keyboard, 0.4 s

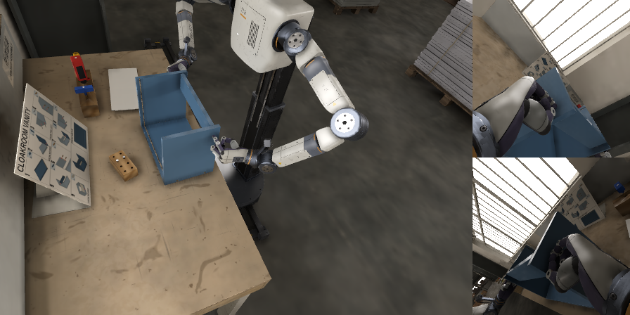R -115 802 1079, 44 0 -90, -90 0 -44, 0, tips 16 42 103, 20 52 105, 7 45 60, -10 44 54, -22 43 49. L 51 799 750, -69 -5 73, 73 -1 69, 0, tips 21 -44 80, 17 -48 125, 6 -43 74, -10 -40 66, -23 -39 59. Base. Camera 1888, 13 76 63, 99 -16 0

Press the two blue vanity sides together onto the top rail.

R> d4 s5 thumb 0 -5 3 index -1 5 2 middle 0 -1 6 ring 0 -2 4 little 1 -2 4 L> a1 w5
